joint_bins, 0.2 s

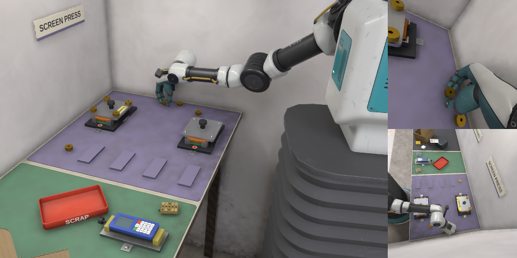R joints 37 28 41 4 -49 32, 551 -580 15, 0 0 -100, 71 -71 0, 22, tips 15 27 124, 24 64 125, 7 64 125, -10 40 66, -21 39 59. Torso joints 406. Base. Camera 300 776 687, 8 -86 -50, -99 -12 4

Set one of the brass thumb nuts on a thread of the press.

128 128 128 128 128 128 14 128 136 127 128 128 127 127 124 126 128 128 126 128 128 127 128 128 128 128
